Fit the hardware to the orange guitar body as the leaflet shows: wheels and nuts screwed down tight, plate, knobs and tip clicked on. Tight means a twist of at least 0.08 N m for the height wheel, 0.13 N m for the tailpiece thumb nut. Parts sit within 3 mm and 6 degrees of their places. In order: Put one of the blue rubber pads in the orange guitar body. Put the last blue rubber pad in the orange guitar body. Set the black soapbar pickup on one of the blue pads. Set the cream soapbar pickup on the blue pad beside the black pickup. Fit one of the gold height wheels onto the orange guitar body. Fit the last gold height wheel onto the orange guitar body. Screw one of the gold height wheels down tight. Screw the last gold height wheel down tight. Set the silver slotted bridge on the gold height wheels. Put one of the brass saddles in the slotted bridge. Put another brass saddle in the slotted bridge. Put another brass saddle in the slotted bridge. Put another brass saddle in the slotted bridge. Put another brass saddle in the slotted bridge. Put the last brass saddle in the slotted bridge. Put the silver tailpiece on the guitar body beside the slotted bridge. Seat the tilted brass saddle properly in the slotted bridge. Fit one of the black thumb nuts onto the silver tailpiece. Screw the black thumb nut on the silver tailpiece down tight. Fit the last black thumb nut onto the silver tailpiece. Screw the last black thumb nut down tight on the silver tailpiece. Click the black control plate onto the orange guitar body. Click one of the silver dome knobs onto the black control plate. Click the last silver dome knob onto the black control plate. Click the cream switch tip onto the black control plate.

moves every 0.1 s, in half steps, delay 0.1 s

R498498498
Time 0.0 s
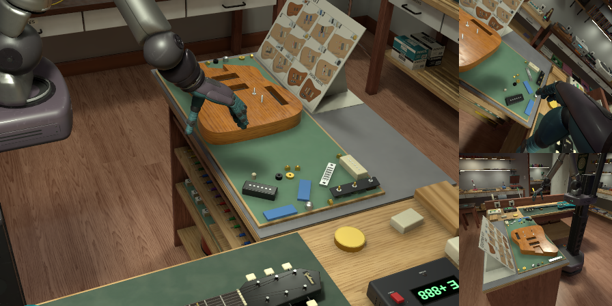C535 R495678528500600500592500540096t515488623i521606624m504606625r487607622l472604602e425555535

Rm500498500
Ri498500500m500481499r500489501l500498501
Ri496500500m500456485r500458494l502476507
Ri495500500m502446462r502437467l506446496
Rm502461457r503451448l507440468
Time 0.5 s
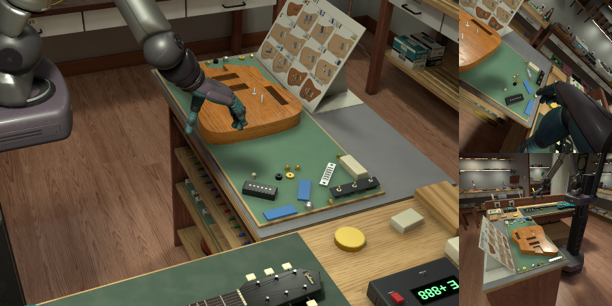C535 R495678528500600500592500540091t515488623i519605624m504582622r487588622l472597606e424555535

Ri498500500m502484470l505463455
Rl501490466
Rm500499494l500500486
Rm500500496r500500498l500502495
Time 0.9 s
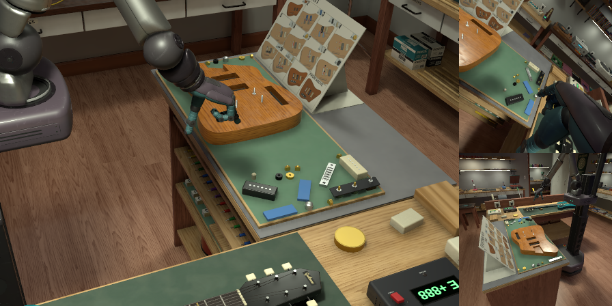C535 R495678528500600500592500540072t515488623i515605624m506544579r490540571l479538566e424555535

Rm500500497r500501496l500501497 B503502500
B512507500
Rr500500498 B524514500
R503502506r500500499 B536521500
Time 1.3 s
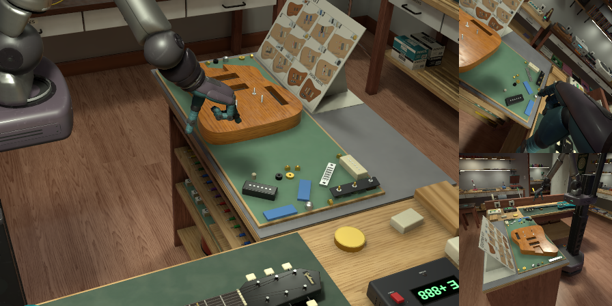C535 R495678529500600500592500540072t515488623i515606624m506544574r490540567l478539560e426555537

B545526500
B552530500
B556532499
B556533499
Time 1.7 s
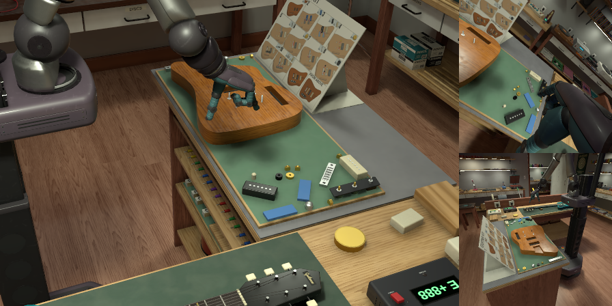C535 R507678546500600500592500540072t515488623i515606624m506544574r490540566l478539560e438555553

B553531500
B548528500
B540523500
B530517500
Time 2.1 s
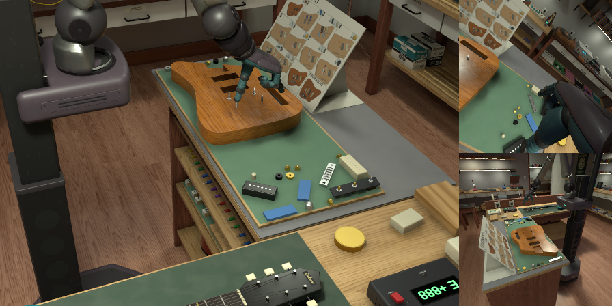C535 R523678567500600500592500540072t515488623i515606624m506544574r490540566l478539560e453555574

B518510500
hold
hold
hold
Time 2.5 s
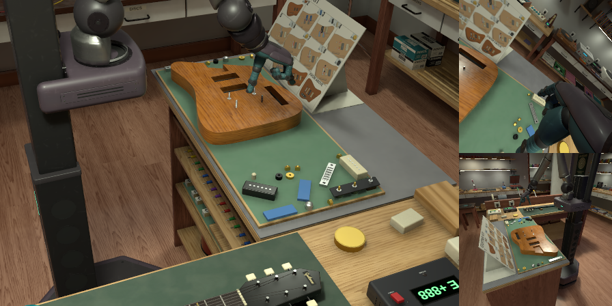C535 R529678575500600500592500540072t515488623i515606624m506544574r490540566l478539560e459555582

hold
hold
hold
hold
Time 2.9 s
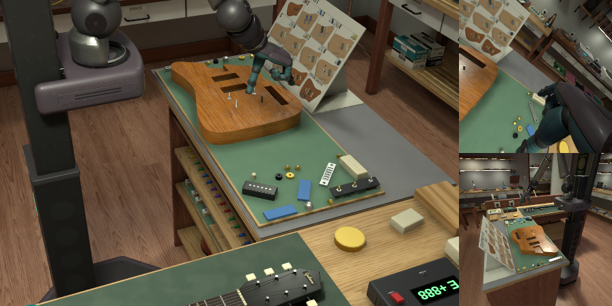C535 R529678575500600500592500540072t515488623i515606624m506544574r490540566l478539560e459555582

hold
R498500498
R498508498e500510500
R498524498e500524500
R498540498e500542500
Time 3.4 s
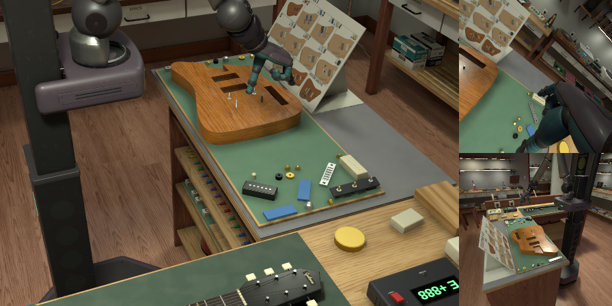C535 R529679575500600500592500540072t515488623i515606624m506544574r490540566l478539560e459555582

R498556500e506554499
R498564500e510558501
R498562500e508558499
R498558498e506556499
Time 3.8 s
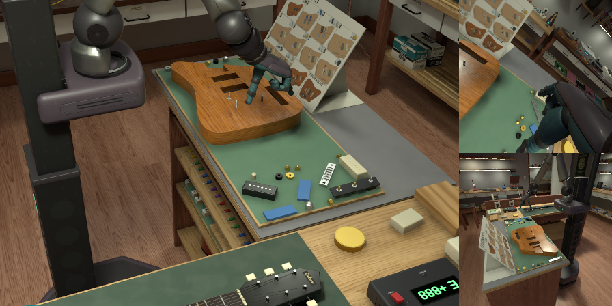C535 R529687575500600500592500540072t515488623i515606624m506544574r490540566l478539560e460563582

R498554498e502554500
R498552498e500552500
R498550498e498552500
R498550498e498552500
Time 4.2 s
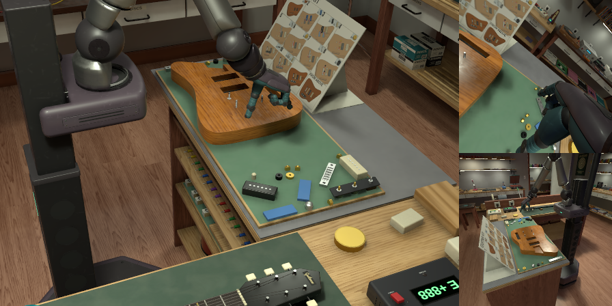C535 R529697575500600500592500540072t515488623i515606624m506544574r490540566l478539560e461573582

R498550498e498552500
R498548500e496552500
R498540500e488548499
R498526500e488534499
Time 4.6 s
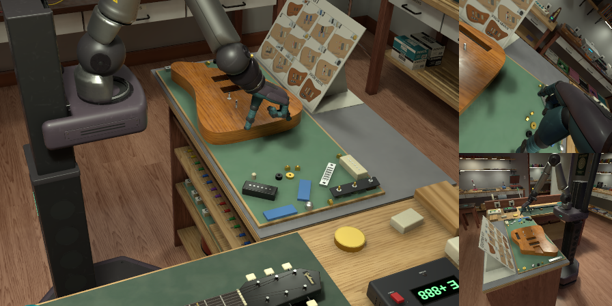C535 R529706575500600500592500540072t515488623i515606624m506544574r490540566l478539560e460582582

hold
hold
hold
hold
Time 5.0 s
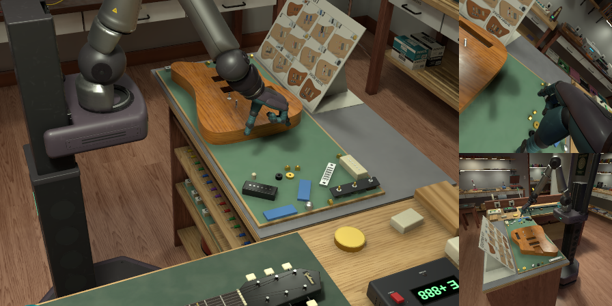C535 R529709575500600500592500540072t515488623i515606624m506544574r490540566l478539560e459586582

hold
R498498498
Re490506501
Re482512502
Re476516501
Re474518501
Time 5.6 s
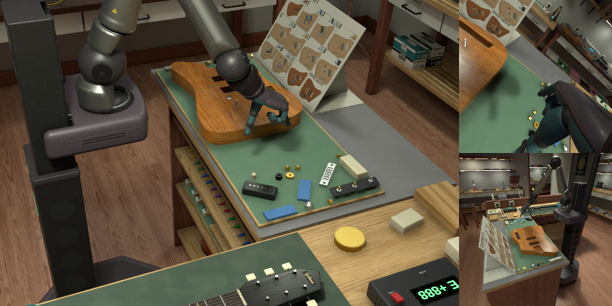C535 R529709575500600500592500540072t515488623i515606624m506544574r490540566l478539560e458587582

Re470520500
Re466526500
Re462530501
Re458534501
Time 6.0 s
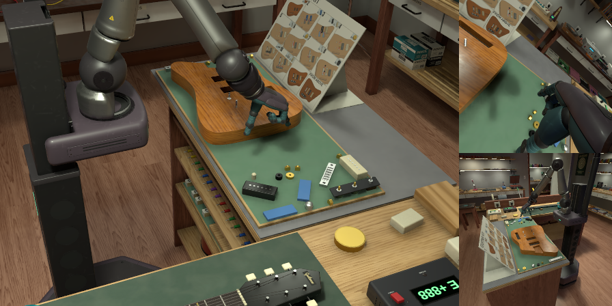C535 R529709575500600500592500540072t515488623i515606624m506544574r490540566l478539560e453590582

Re458536499
R500498498e458538499
Re457540497
Re457542497
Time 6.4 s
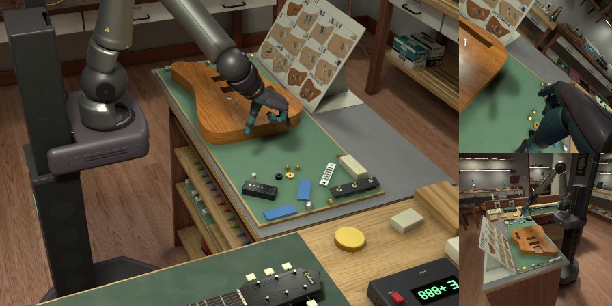C535 R529709575500600500592500540072t515488623i515606624m506544574r490540566l478539560e446596582

Re457544495
Re459546493
Re459546493
Re463548492
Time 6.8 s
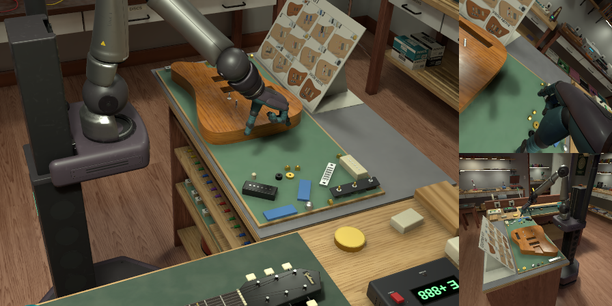C535 R529709575500600500592500540072t515488623i515606624m506544574r490540566l478539560e439603581

Re463548492
R498500500e465550490
Re467550490
Re469550490
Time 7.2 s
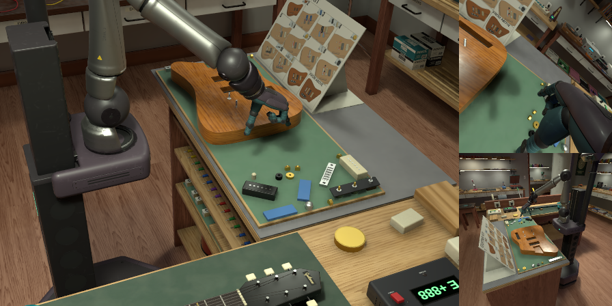C535 R529709575500600500592500540072t515488623i515606624m506544574r490540566l478539560e432612579

Re471550489
Re475548491
Re481540492
R500500500e485532494
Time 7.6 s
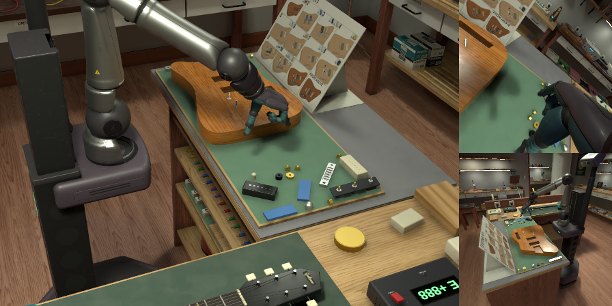C535 R529709575500600500592500540072t515488623i515606624m506544574r490540566l478539560e427620578

Re489526495
hold
Re496514498
hold
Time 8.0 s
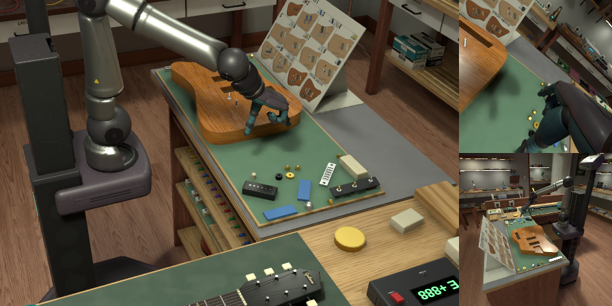C535 R529709575500600500592500540072t515488623i515606624m506544574r490540566l478539560e425625577

hold
hold
hold
R510498481500506500500t500509502i500491502
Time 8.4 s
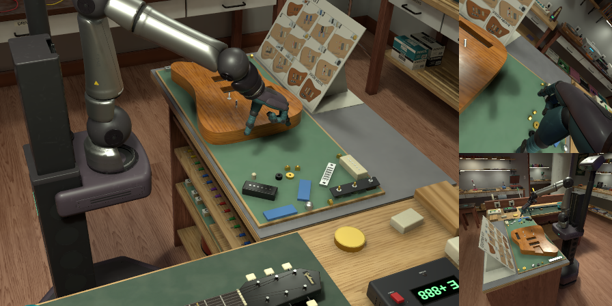C535 R529709575500600500592500540072t515488623i515606624m506544574r490540566l478539560e424626577

R523498459500514500500t500512501i500489501
R544510430500528500500t500513501i500486501
R558528411500542500500t500511500i500488500
R568546395500554500500t500511500i500488500
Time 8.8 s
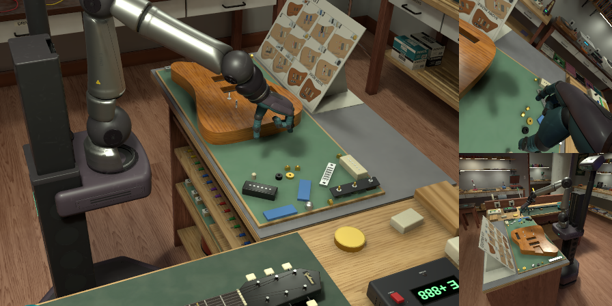C535 R533710568500600500595500531051t515501625i515591625m506544574r490540566l478539560e428626578

R569556389500560498500t500511500i500489500
R567562389500558498500t500510500i500489500
R562566398500552498500t500509500i500495500
R551562417498540498500t500502500i500496500
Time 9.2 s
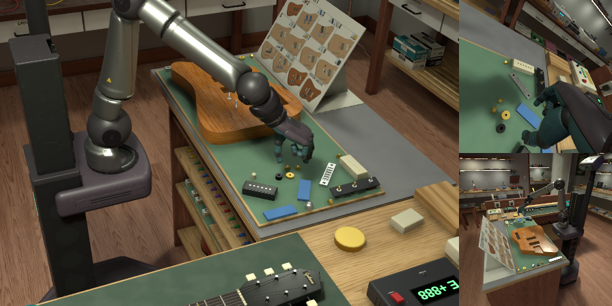C535 R546719550500600501600500498031t515514625i515577626m506544574r490540566l478539560e445628582

R537554439498526498500t500502500
R520536465t500502499i500495499
R508518483t501518497i502482496m500500498r500500498l501500498
R500504496500502500500t500506499i500494499m500500499r500500499l501500499
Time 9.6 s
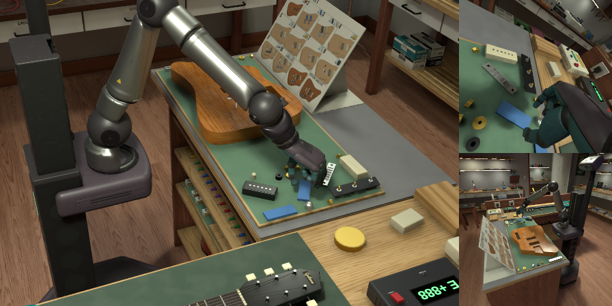C535 R552728540500600500599500483024t515519624i516572625m506544574r490540566l478539560e459633584

R498500500t500497501i499506501m500500501r500500501
Rr500500501l500500501
Rm500500501
R498510498
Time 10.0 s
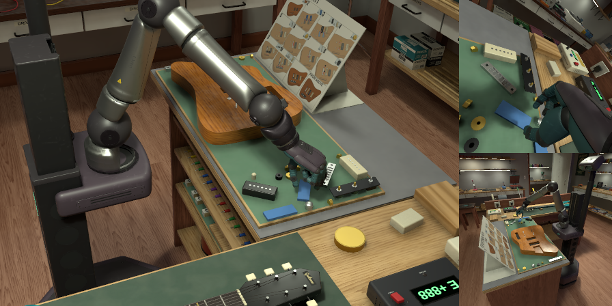C535 R552728540500600500598500482023t515520625i515573625m506544574r490540566l479539559e460633584

R494528499
R492544499
R492546499
R494534499
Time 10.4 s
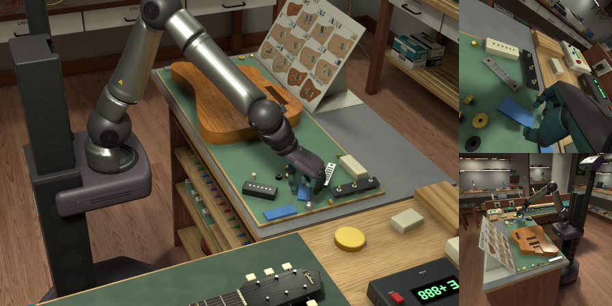C535 R552733540500600500598500483025t515519625i515574625m506544574r490540566l479539560e461634583

R496518498
hold
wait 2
R498502500t500506500i500496500
R498500500
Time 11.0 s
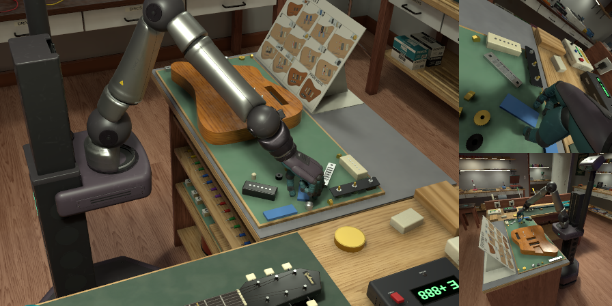C535 R551735540500600500598500482025t515519625i515574625m506544574r490540566l479539560e463635582

Ri500495500
R500500498t500507499i500495500
Rt500507499i500495500
Rt500506500i500495500
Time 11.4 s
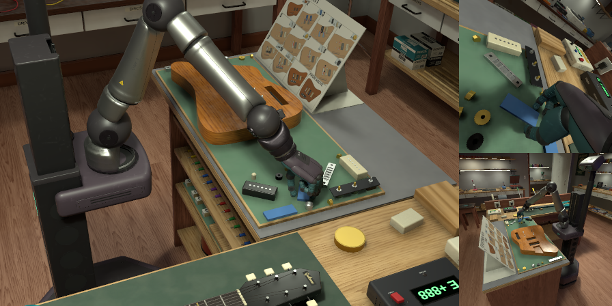C535 R551735540500600500598500483017t515524625i515569625m506544574r490540566l479539560e463635582

Rt500499500i500499500
Rt500503499i500495499m500500499r500500499l500500499
Rt500504499m500500497r500500497l500500497
Rt500506499i500494499
R495490507500498500500m500500497r500500497l501500497
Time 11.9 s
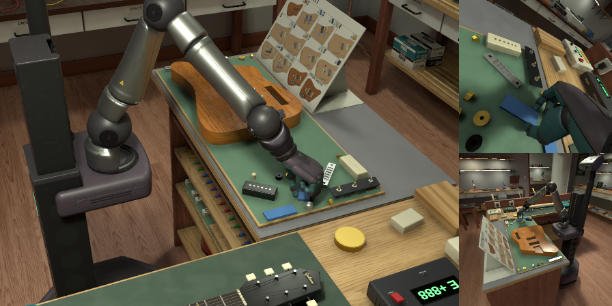C535 R552735540500600500598500483014t515526624i515568626m506544572r490540564l479539558e463635582

R490474519500496500500m500500497r500500497l501501498
R483456546498486500500i501494499m500500497e451480510
R475444578496472500500m500500497r500501498l500501499
R466440605494456501500
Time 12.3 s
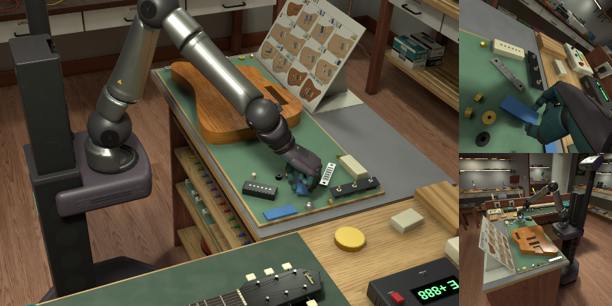C535 R550731544500600500599500487013t515527624i515566626m506544569r490540561l479540555e460633583

R460440624492444499500
R458444634492436499500
R456448638492430499500
R454452640492424499500
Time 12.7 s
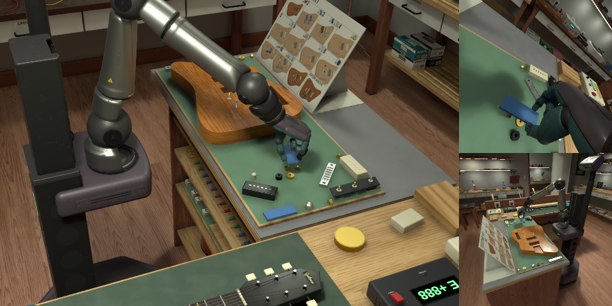C535 R543721565502600495598499519013t515527624i515566626m506544567r490541560l479540555e444628583

R454456640492420497500
R455460642491418495500
R454464640491416493500
R453466643493414493500
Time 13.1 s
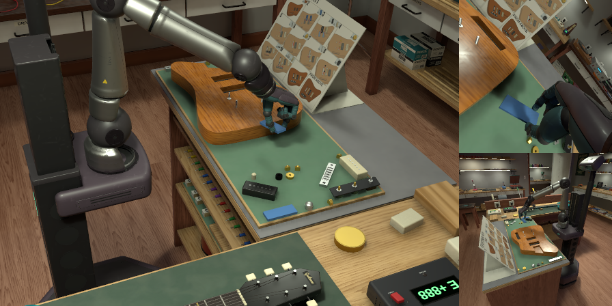C535 R536714588507599491579500561013t515527624i515566626m506544567r490541560l479540555e433626581

R453468643495412493500
R453472643495414491500
R453476643497416490500
R453480643499418490500
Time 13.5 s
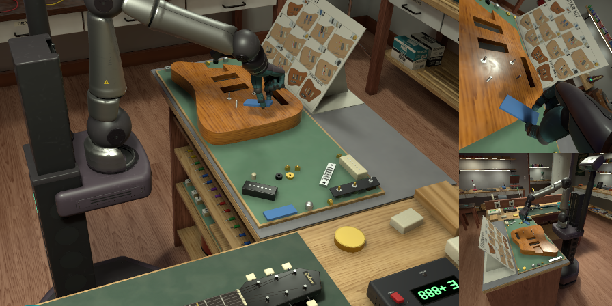C535 R528709613517598492539500592013t515527624i515566626m506544567r490541560l479540555e430626580

R453486643499420492500
R453494643501424492500
R455502642501428492500
R456516638503436492500
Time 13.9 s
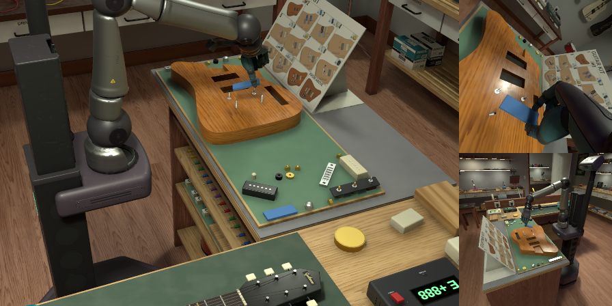C535 R520707637524597501494501600013t515527624i515566626m506544567r490541560l479540555e433626582

R459534630503444494500
R464550605503458496500
R476560569504474498500
R486552536502488498500
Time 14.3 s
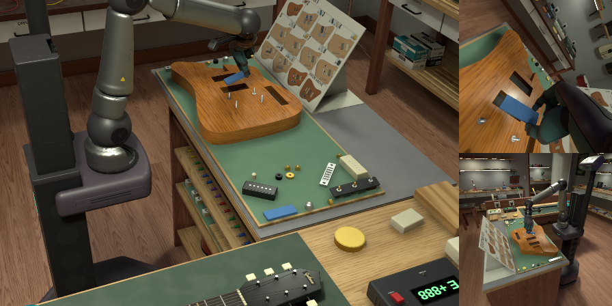C535 R513713659526596510463501593013t515527624i515566626m506544567r490541560l479540555e441628590

R493532513
R496512502
hold
hold
